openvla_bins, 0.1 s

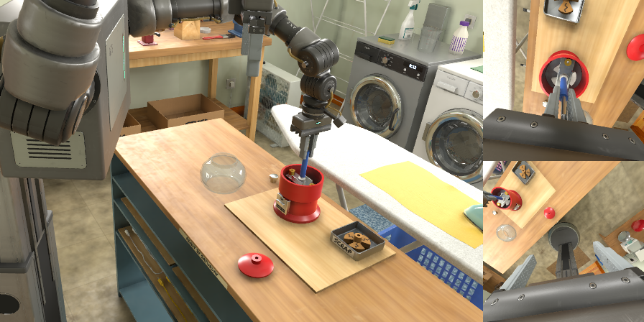R 15 -184 841, -8 87 49, 7 49 -87, 110. L 186 -22 1347, -8 87 49, -83 21 -52, 15. Base. Camera 828, 8 -87 -49

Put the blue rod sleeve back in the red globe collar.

128 128 128 128 128 128 255 128 129 128 128 128 128 27 128 128 128
